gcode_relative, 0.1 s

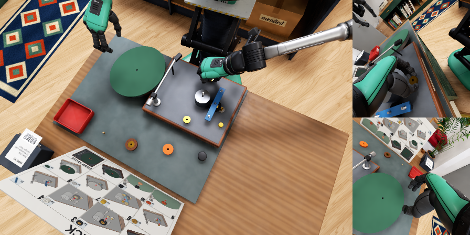R 442 -229 1050, -1 0 -100, 100 -8 -1, 48, tips 15 15 125, 24 79 126, 7 79 125, -10 40 66, -21 39 59. L 381 94 922, 1 0 -100, -3 100 0, 17, tips 15 -27 125, 24 -59 126, 6 -59 125, -10 -40 60, -21 -40 55. Base. Camera 745 164 1588, -25 -18 -95, -40 92 -6

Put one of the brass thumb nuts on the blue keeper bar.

T1 G91 G1 X0.0 Y0.0 Z0.0 A0.0 B0.0 C0.0 S48.6
T2 G91 G1 X0.0 Y0.6 Z8.2 A0.0 B0.0 C0.0 S2.5
T2 M100 (ring) 0.0 -0.5 -1.4
